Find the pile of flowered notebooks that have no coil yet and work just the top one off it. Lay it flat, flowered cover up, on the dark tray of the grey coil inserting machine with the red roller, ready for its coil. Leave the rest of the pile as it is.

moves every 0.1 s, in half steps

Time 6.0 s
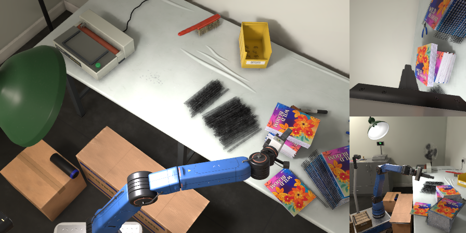C558 R635875466561526575483596480000

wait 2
R499494498
hold
R502500509500502500500
R507508523498502501500
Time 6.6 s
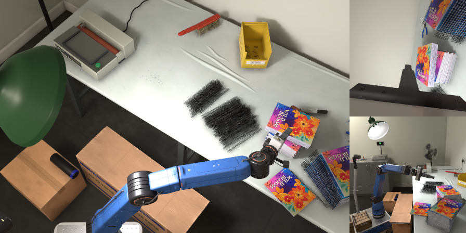C558 R635875467562526574483596480000

R512518542495504504500
R520526557494504505500
R524532571492504507500
R527536577494506508500
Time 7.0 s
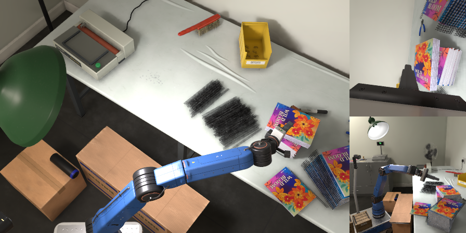C558 R640881479562532571479595476000

R528538582492506507500
R528536582492506507500
R529536583492506507500
R528536582492506507500
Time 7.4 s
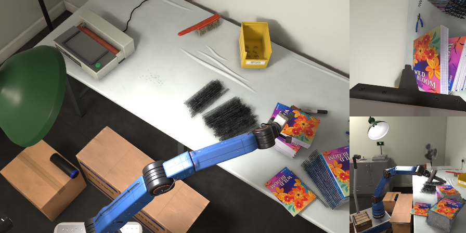C558 R647892499563541565471591471000

R528538582492506507500
R528536579492506507500
R525532569494506505500
R520528554495504504500
